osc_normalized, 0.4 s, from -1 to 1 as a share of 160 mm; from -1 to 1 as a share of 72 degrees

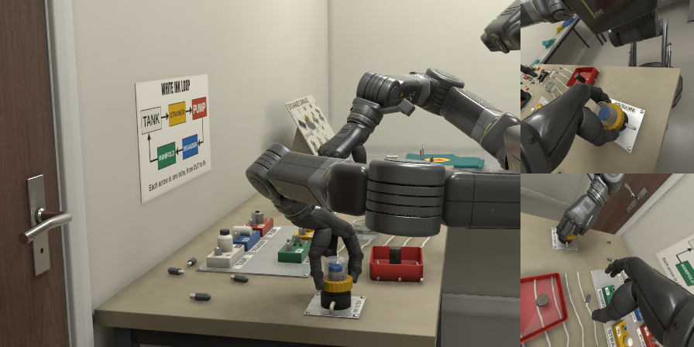R 436 -154 153, 0 0 -100, 76 65 0, 80, tips 15 -1 125, 24 94 125, 6 94 126, -10 40 66, -22 39 60. L 450 85 52, -4 4 -100, 75 66 0, 49, tips 14 -14 124, 24 -79 125, 6 -79 125, -10 -42 56, -22 -42 51. Base. Camera 427 1301 445, 12 -98 -17, -99 -12 -2

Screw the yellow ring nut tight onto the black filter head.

[0.001, -0.003, -0.001, 0.000, 0.000, 0.000, -0.66, 0.000, 0.000, 0.000, 0.000, 0.000, 0.000, 0.000, 0.000, 0.000, 0.000, 0.000, 0.000, 0.000, 0.000, 0.000, -0.003, -0.009, -0.002, 0.000, 0.007, -0.662, 0.28, 0.000, 0.000, 0.000, 0.000, 0.000, 0.000, 0.000, 0.000, 0.000, 0.000, 0.000, 0.000, 0.000, 0.000, 0.000, 0.000, 0.000, 0.000]
